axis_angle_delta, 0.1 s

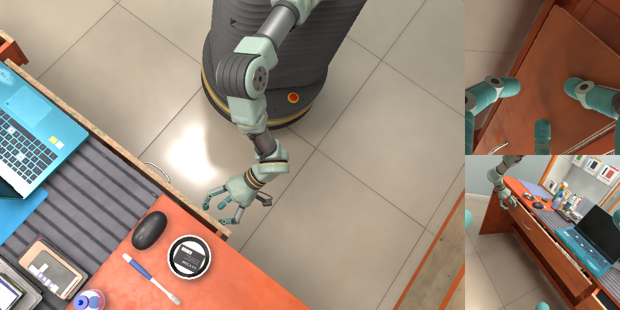R 452 -124 401, 2 99 -12, 100 -2 -2, 142, tips 0 -82 147, 71 41 147, -71 41 147. L 331 712 45, 62 33 -71, -26 94 21, 51, tips 0 33 147, 29 -17 147, -29 -17 147. Camera 437 941 1321, -13 -29 -95, -99 14 9

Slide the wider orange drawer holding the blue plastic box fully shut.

right position: 0.0 0.0 0.0; rotation: 0.49 -0.84 0.22 0.1
left position: 0.6 0.6 0.1; rotation: 0.75 -0.63 0.20 0.8; gripper: 5.7; thumb: 0.0 1.0 0.2; index: 0.0 0.0 0.0; middle: 0.0 0.0 0.0
